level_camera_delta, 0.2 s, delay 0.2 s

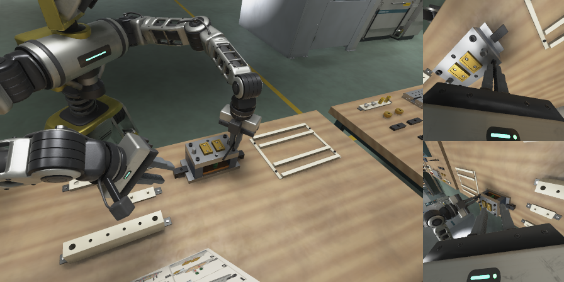R -74 389 291, 56 71 44, -55 71 -44, 28. L 113 495 497, 0 100 0, 88 0 -48, 5. Base. Camera 627, 5 70 71, 100 -8 0

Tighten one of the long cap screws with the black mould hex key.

R500500500 L498502501500529500495 B500500500
